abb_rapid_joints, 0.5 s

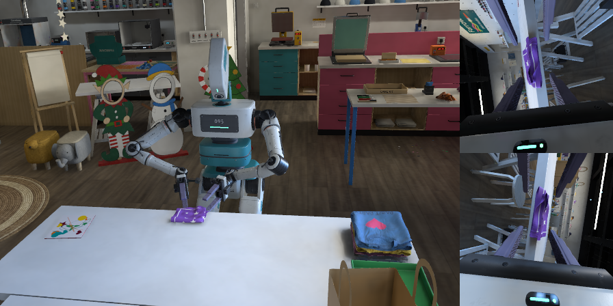R joints 41 54 -101 125 -53 -61 20, 451 -115 764, 91 36 -19, 21 1 98, 66. L joints 63 18 -125 117 -32 -94 27, 444 -5 764, 94 -29 -19, -21 -1 -98, 67. Torso joints 257. Base. Camera 2206 548 1725, -91 -22 -35, -22 97 -4
T_ROB_R: MoveAbsJ [41.4,54.5,-100.9,125.4,-53.2,-60.9,20.3], vmax, fine, tool0;
T_ROB_R: g_MoveTo 66.3;
T_ROB_L: MoveAbsJ [63.2,18.1,-124.8,117.3,-31.8,-94.4,26.6], vmax, fine, tool0;
T_ROB_L: g_MoveTo 66.5;
Set_torso [257.2];
Set_base [0.0,0.0,0.0];

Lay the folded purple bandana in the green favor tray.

T_ROB_R: MoveAbsJ [42.5,53.9,-99.8,123.6,-51.5,-59.1,20.5], vmax, fine, tool0;
T_ROB_L: MoveAbsJ [63.8,18.5,-123.9,115.5,-31.0,-91.8,27.2], vmax, fine, tool0;
